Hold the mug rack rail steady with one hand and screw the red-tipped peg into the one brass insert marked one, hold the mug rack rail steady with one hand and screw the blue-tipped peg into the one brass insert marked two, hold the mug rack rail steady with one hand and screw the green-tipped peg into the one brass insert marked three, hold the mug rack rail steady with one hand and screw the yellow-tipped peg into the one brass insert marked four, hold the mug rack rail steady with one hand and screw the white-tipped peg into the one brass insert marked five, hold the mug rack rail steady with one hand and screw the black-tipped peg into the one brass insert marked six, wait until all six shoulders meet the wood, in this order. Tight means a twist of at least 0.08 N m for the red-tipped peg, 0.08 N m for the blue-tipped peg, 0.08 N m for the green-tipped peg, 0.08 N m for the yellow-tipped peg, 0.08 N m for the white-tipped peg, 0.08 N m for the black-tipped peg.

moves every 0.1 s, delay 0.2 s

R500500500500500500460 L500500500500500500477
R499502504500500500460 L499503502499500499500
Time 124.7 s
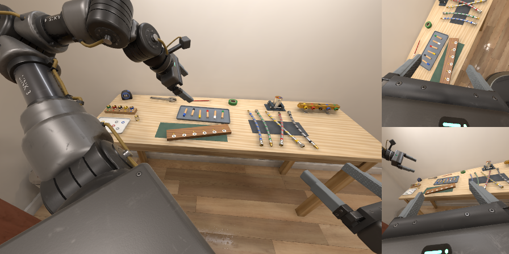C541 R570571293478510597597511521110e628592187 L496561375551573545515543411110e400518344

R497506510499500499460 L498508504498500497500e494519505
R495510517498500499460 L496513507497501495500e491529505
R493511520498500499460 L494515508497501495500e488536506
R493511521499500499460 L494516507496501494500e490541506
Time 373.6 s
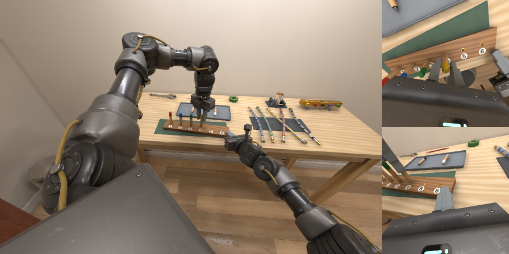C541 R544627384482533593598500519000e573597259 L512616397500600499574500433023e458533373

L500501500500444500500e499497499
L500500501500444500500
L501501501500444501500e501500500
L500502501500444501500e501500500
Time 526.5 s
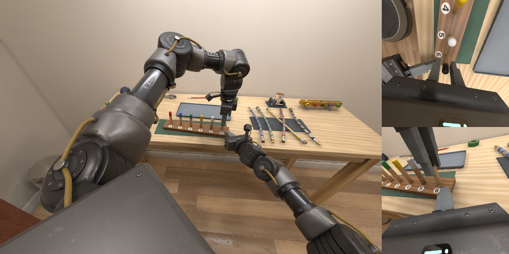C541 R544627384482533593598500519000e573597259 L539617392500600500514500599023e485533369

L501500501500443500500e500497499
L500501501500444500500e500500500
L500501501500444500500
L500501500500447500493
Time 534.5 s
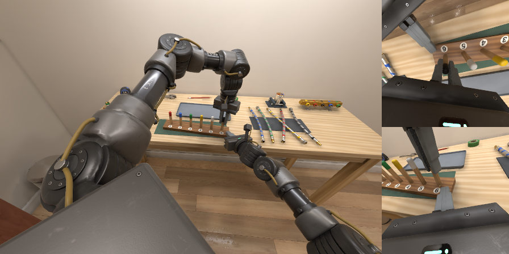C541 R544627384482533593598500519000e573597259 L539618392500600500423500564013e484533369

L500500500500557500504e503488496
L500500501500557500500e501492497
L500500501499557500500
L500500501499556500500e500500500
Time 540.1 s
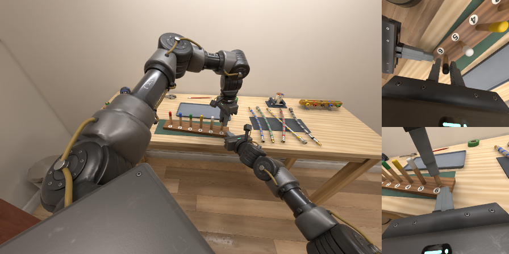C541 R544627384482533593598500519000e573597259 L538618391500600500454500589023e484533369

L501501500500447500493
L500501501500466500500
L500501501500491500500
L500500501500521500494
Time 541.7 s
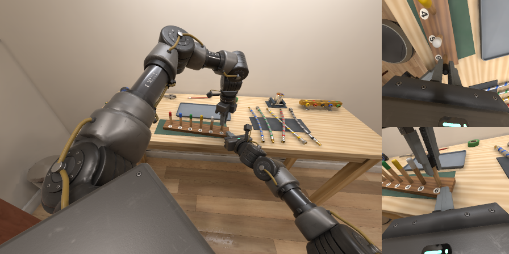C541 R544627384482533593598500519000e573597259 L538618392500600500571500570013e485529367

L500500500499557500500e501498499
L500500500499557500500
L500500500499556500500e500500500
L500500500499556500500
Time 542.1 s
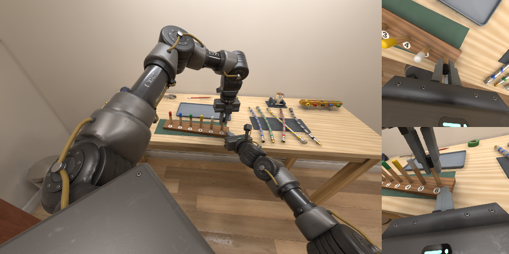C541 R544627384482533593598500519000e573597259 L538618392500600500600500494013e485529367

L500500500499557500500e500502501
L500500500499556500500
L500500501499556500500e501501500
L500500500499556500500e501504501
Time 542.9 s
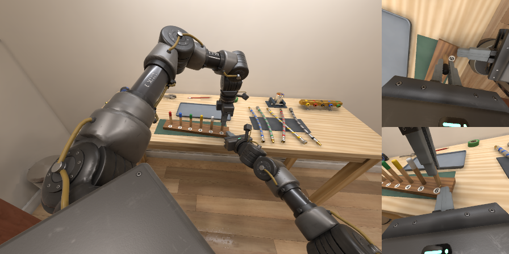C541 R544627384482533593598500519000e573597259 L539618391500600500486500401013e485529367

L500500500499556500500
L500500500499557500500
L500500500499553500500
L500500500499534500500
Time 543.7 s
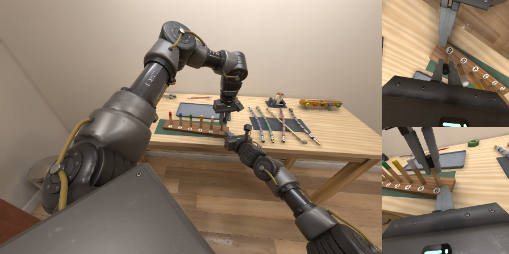C541 R544627384482533593598500519000e573597259 L538618392500600500402500481013e486527366

L500500500500495500510
L500500501499476500500
L500501501499456501500
L501502501500446501500
L501502501500444500500
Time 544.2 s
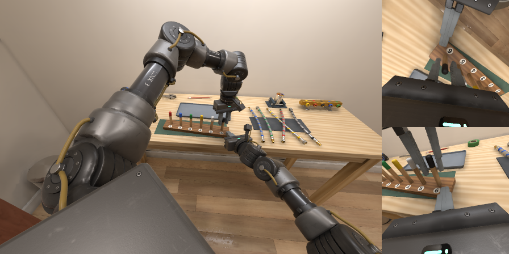C541 R544627384482533593598500519000e573597259 L538618392500600500406500467023e486527367

L500501501500443500500
L500501501500444500500
L500501501500444501500e498507502
L500501500500444501500e500501500
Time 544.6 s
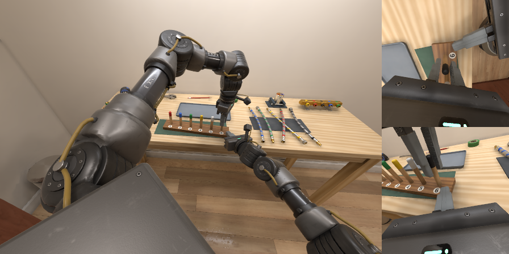C541 R544627384482533593598500519000e573597259 L538618392500600499459499409023e485532368

L501500501501444501500e500498499
L501500501501443500500e500499500
L500501501500444500500e499500500
L500502501500444500500e500500500
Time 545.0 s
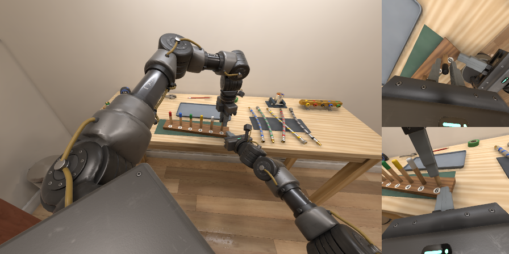C541 R544627384482533593598500519000e573597259 L538618391499600499529500404023e485533369

L501501501500444500500
L501500500500444500500e500499500
L500501501500443501500
L500501501500444501500e501499499
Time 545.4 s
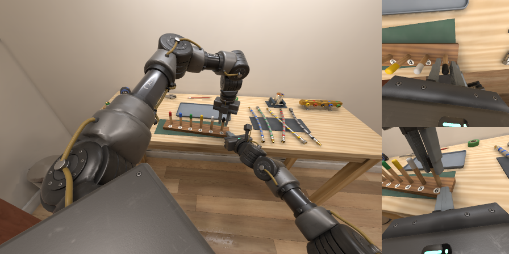C541 R544627384482533593598500519000e573597259 L539618392500600500594500467023e484534369

L500501501500445500500
L501500500500444500500e500499500
L500501501500444500500e501496499
L500501501500444501500e501497499
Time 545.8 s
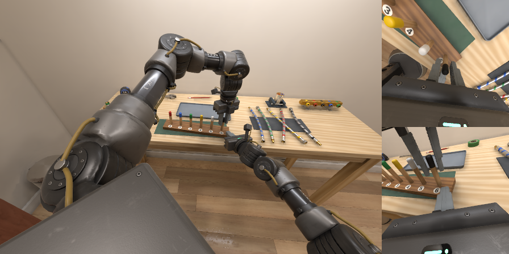C541 R544627384482533593598500519000e573597259 L538618392500600500588500547023e484534369

L500501500500444501500e501498499
L501501500500444500500
L501501501500444500500e500501500
L500501501500444500500e500499500
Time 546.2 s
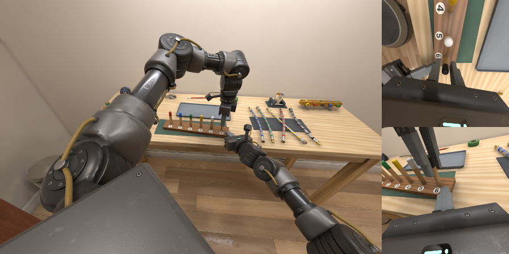C541 R544627384482533593598500519000e573597259 L538618392499600500534501594023e485533369

L500500501500444501500e501497499
L500501501500443501500
L501501501500443500500e498506502
L500502501500447500493
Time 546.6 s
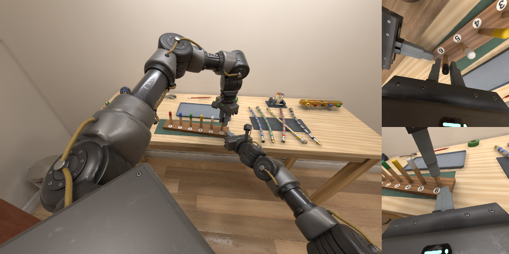C541 R544627384482533593598500519000e573597259 L539618391500600500454500589023e485533369

L500501501500467500500
L500501501500491500493
L501500500500521500494
L500501500500544500495e503490497
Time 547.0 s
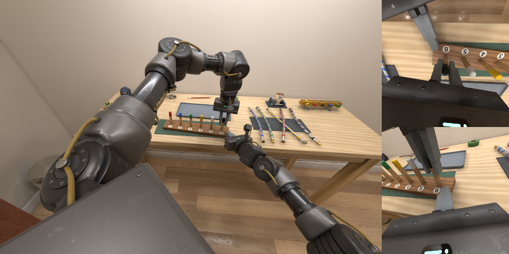C541 R544627384482533593598500519000e573597259 L538619392500600499405500531016e484536369

L500501500500554500500
L500501500499556500495
L500501500499557500504
L500501500499557500500
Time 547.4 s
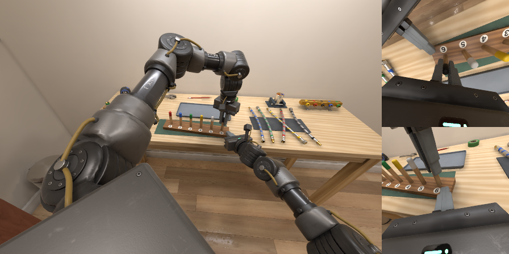C541 R544627384482533593598500519000e573597259 L539618392500600500430500572013e485533369

L500501500500556500500
L500501500499557500500
L500501501499556500500e501498499
L500501501499556500500e499500500
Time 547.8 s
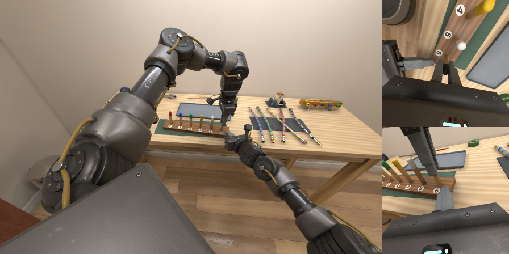C541 R544627384482533593598500519000e573597259 L539619392500600500506500600013e485530368

L500501501499556500500e499503501
L500501501499556500500
L500501501499556500500e499500500
L500500501499556500500e499500500
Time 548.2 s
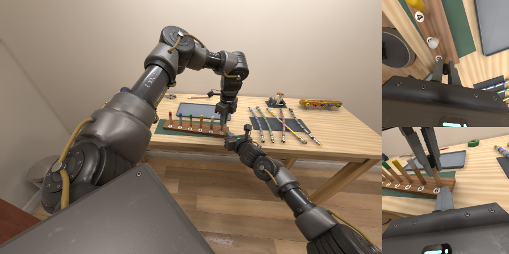C541 R544627384482533593598500519000e573597259 L539619392499600500578500562013e486529367

L500500501499556500500
L500501501499557500500e500501500
L500501501499556500500
L500501501499556500500e500502501
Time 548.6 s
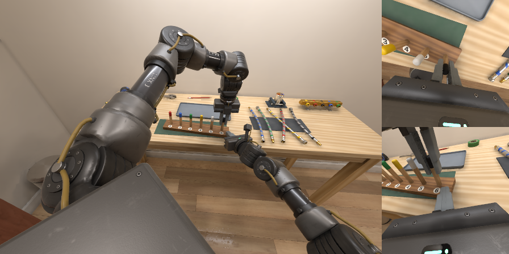C541 R544627384482533593598500519000e573597259 L538619392500600500599500484013e486529367

L501501501499557500500
L501500501499556500500e501501500
L501501501500556500500e500504501
L501501501499556500500
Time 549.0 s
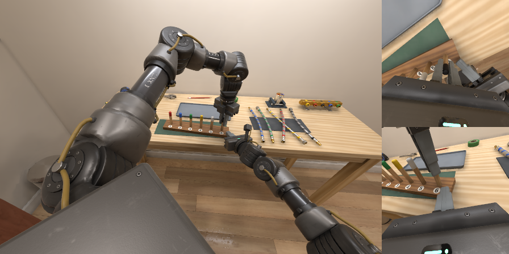C541 R544627384482533593598500519000e573597259 L538619392500600500563500422013e485529367

L501501501499556500500e500501500
L501501500500556500500
L501501500499557500500e500500500
L501500500499557500500
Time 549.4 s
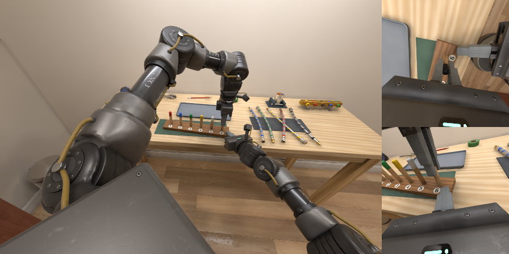C541 R544627384482533593598500519000e573597259 L539619392500600500475500403013e486530368

L501501500499557500500
L501501500499552500500
L500500500499533500500
hold
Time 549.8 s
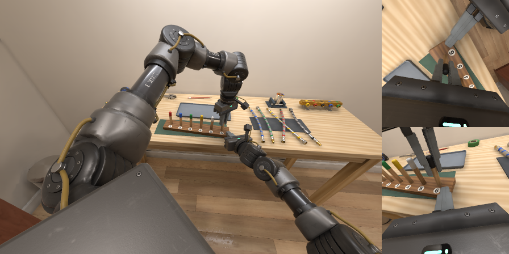C541 R544627384482533593598500519000e573597259 L539619392500600500411500454013e486528367

hold
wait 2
L501500500499500500515
L501500500500495500510
L501500500500476500500
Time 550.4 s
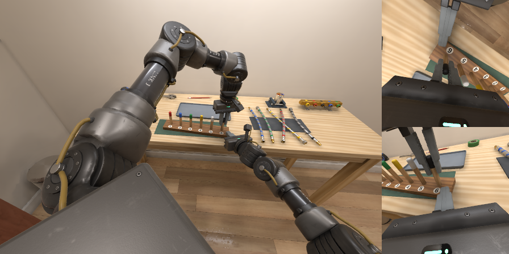C541 R544627384482533593598500519000e573597259 L538619392500600500402500481013e486527366

L500501500499456501500
L499502501499445501500
L500502501500444500500
L500501501501444500500
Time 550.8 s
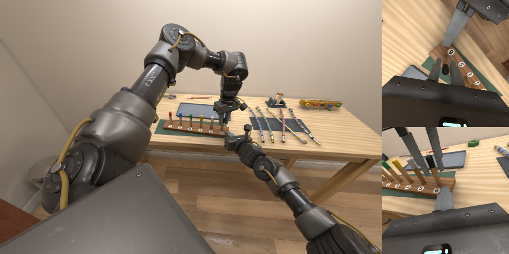C541 R544627384482533593598500519000e573597259 L539619392500600500414499450023e486529367

L500501501500444500500
L501501501500444500500
L500501501500444501500e501502500
L500501501500444501500
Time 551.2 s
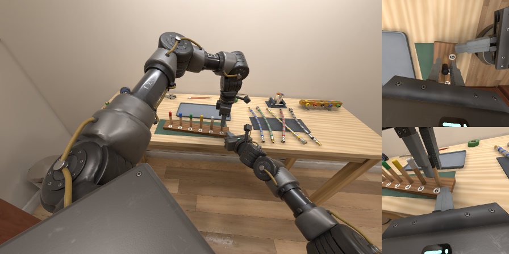C541 R544627384482533593598500519000e573597259 L539619392500600500479500402023e485533369

L501500500500444500500e502497499
L500501501500443500500
L500500501500444500500e500499500
L500501501500444501500
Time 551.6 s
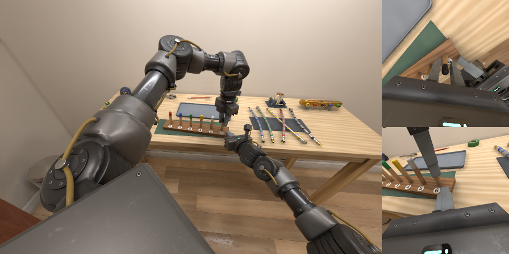C541 R544627384482533593598500519000e573597259 L538619392500600499558500418023e485534369

L501501501501444501500e501498499
L501501501501444501500
L501500500500444500500e499499500
L500501500500444500500e499499500
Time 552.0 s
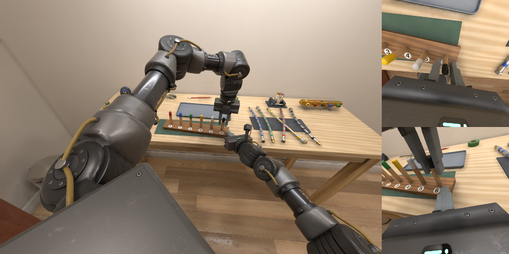C541 R544627384482533593598500519000e573597259 L538619392499600500599501487023e485534369

L500501501500444500500e500499500
L500501501500444500500e502497499
L500501501500444500500
L500500501500444501500e499501500
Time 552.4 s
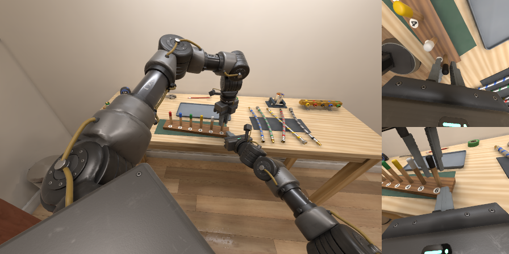C541 R544627384482533593598500519000e573597259 L539619392500600500576500565023e485534369

L500501501500444501500e501498499
L501501500500444500500e502497499
L500501500500444500500
L500500501500444500500e499502501
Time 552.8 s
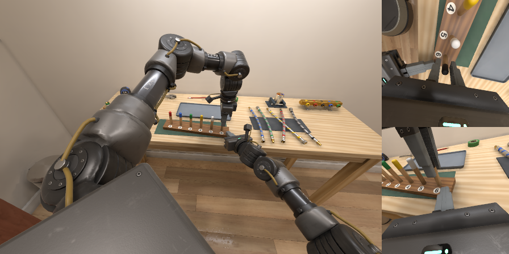C541 R544627384482533593598500519000e573597259 L539619392499600500503500600023e485534369

L500501502500444500500e501499500
L501501501500444500500
L500501500500447501493
L500501500500466500500
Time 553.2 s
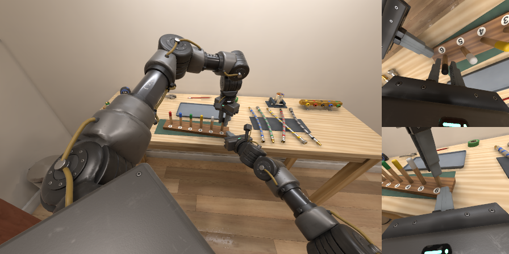C541 R544627384482533593598500519000e573597259 L539619392500600500429500570023e485534369

L501501501500491500500
L500501501500519500500e502493498
L500501501500541500500
L501500501500552500500
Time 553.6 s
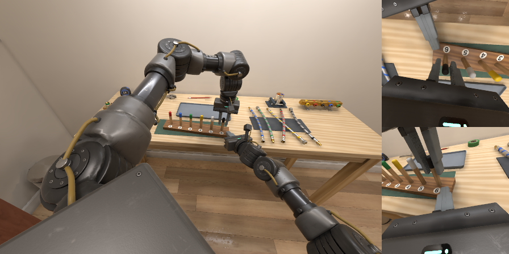C541 R544627384482533593598500519000e573597259 L539619392500600500404500528023e484536370

L501501500499554500493
L500501501499554500494
L500501501500553500495e502488496
L500501501500552500500e502492497
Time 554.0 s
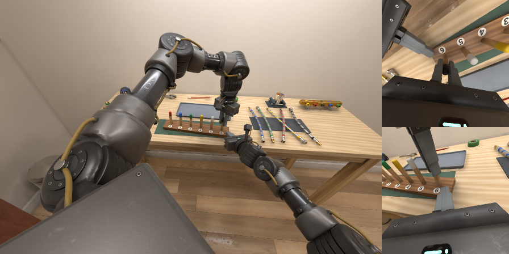C541 R544627384482533593598500519000e573597259 L539619392499600500443500582014e485533369

L500501501499553500495
L501501501499553500504e500501500
L501501500500554500500
L500501500499554500500e499500500
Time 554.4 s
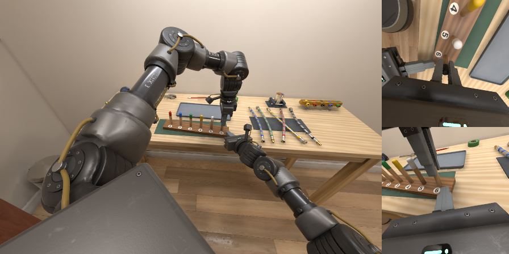C541 R544627384482533593598500519000e573597259 L538619392499600500518500598013e486529367

L500501500499553500500
L500501500499553500500e499502501
L500501500499554500500
L500501500499554500500e499502501
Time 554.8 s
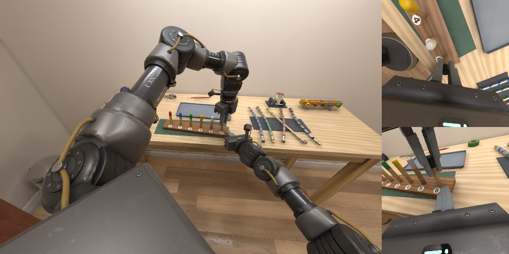C541 R544627384482533593598500519000e573597259 L538619392499600500583500556013e486529367

L500501500499553500500
L500501500499552500500e499502501
L500501500499554500500
L500501501499553500500e502501500
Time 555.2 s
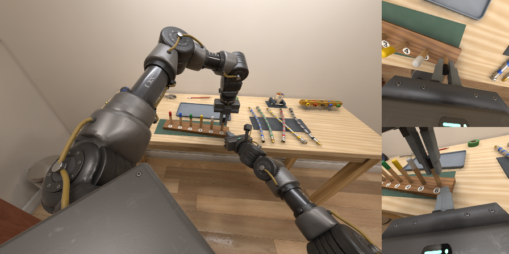C541 R544627384482533593598500519000e573597259 L538619392500600500598500481013e485529367

L500500500499553500500e501501500
L500501500499553500500e500503501
L500501500499553500500
L500500501499554500500e501501500
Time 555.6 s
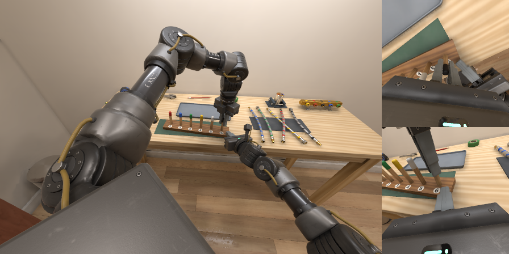C541 R544627384482533593598500519000e573597259 L539619392500600500564500423013e485530368

L500500501500554500500
L500501501500553500500e500500500
L501501501499554500500e500501500
L500501501499553500500
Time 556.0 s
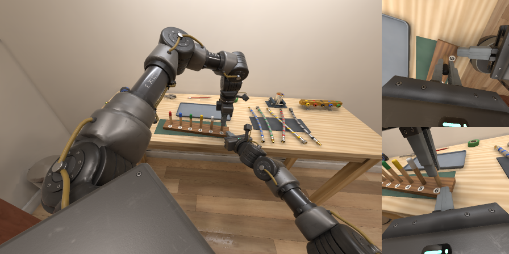C541 R544627384482533593598500519000e573597259 L538619392500600500481500402013e485529367

L501501500499551500500e501498499
L500500500499532500500
L500500500499512500500
hold
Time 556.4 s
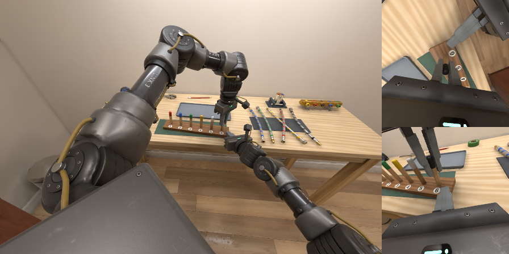C541 R544627384482533593598500519000e573597259 L538619392500600500418500443014e486529367

hold
L500501501500501500518
hold
hold
hold
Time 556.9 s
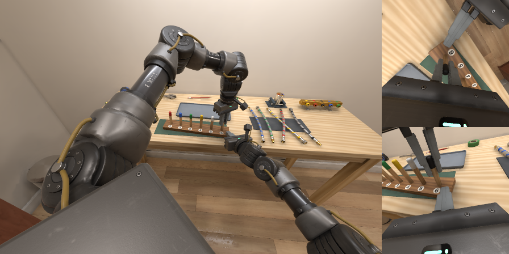C541 R544627384482533593598500519000e573597259 L538619392500600500412500452013e485529367

hold
L501500500
R502505499 L501496500
R502502498 L501489501
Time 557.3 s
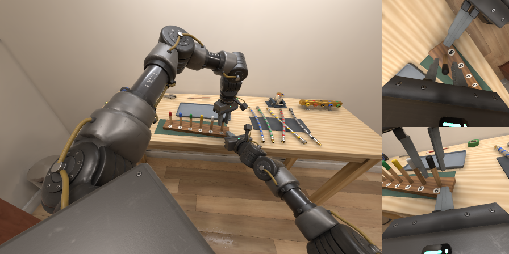C541 R544627384482533593598500519000e573597259 L538619392500600500412500452031e485529367

R503494494 L500478500
R504484487 L499465498501499499500
R505474478500500500540 L497460494505500497540
R506469468500500499540 L493463490509500495540
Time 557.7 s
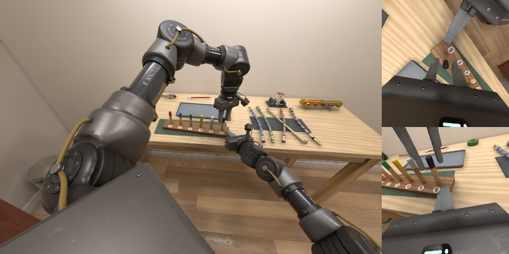C541 R545626382482534592598500519000e575597257 L538612391500600500412500452031e485526366

R507466462500500500540 L490469486512500492540
R508464460500500500540 L489474484514500490540
R508464461500500500540 L489478484515500489540
R508465462500499500540e527495481 L489480484514500490540e465490496
